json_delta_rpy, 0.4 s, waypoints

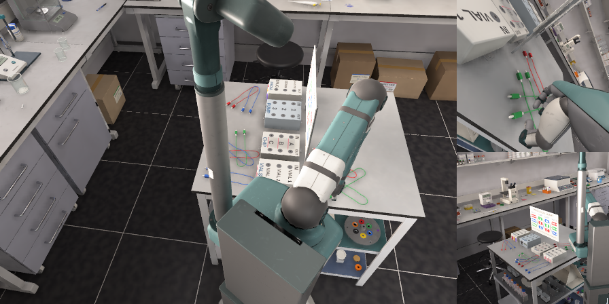R 441 29 37, 11 -24 -97, 92 39 1, 16, tips 17 25 106, 17 68 108, 6 44 74. Base. Camera -366 -159 1173, 46 45 -76, 66 -75 -5

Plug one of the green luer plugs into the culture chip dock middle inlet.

{"arm": {"position": {"x": 21.6, "y": -1.5, "z": -20.1}, "rotation": {"roll": -18.4, "pitch": -8.2, "yaw": 21.1}, "grip": 0.15, "thumb": {"thumb_x": 0.1, "thumb_y": 0.0, "thumb_z": 0.1}, "index": {"index_x": 0.0, "index_y": 0.1, "index_z": 0.1}, "middle": {"middle_x": 0.0, "middle_y": 0.1, "middle_z": 0.7}}}
